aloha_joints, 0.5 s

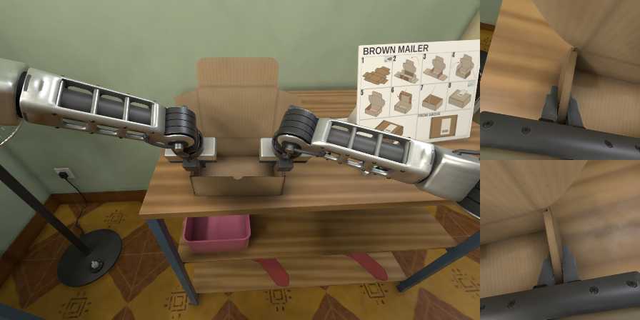R joints 69 31 -78 100 -136 81 68, 539 -101 28, 52 0 -85, 0 -100 -1, 9. L joints 104 26 -123 99 -114 54 86, 539 109 26, 50 0 -87, 0 -100 0, 9. Torso joints 330. Base. Head 0 42. Camera 120 0 411, 75 0 -67, 0 -100 0
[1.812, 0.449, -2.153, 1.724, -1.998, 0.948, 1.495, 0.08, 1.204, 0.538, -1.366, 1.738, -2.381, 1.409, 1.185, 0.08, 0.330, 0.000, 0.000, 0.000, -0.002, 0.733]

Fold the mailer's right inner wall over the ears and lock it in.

[1.801, 0.451, -2.165, 1.739, -2.072, 0.940, 1.546, 0.00, 1.175, 0.535, -1.389, 1.721, -2.421, 1.370, 1.197, 0.17, 0.328, 0.000, 0.000, 0.000, -0.002, 0.733]
